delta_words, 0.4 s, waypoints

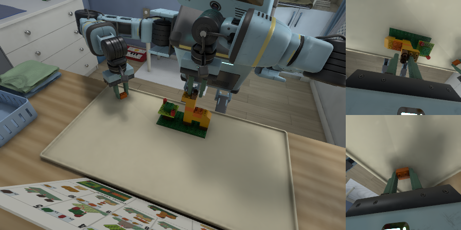R -187 528 620, -1 100 0, -75 0 -66, 31. L 100 388 483, 0 100 0, -95 0 32, 27. Base. Camera 552, 4 72 69, 100 -6 0

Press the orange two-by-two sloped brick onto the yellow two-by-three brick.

R right 5 up 14 near 3 ccw 1 close 31 L right 7 up 21 near 5 tipaway 0
